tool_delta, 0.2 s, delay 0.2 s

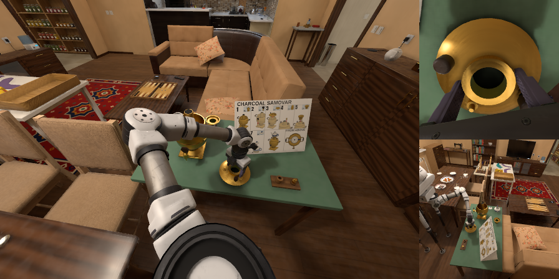R 129 625 409, 0 100 0, 62 0 -78, 74. Base. Camera 660, 0 71 70, 100 0 0

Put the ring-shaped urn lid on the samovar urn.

R500500493500500500486
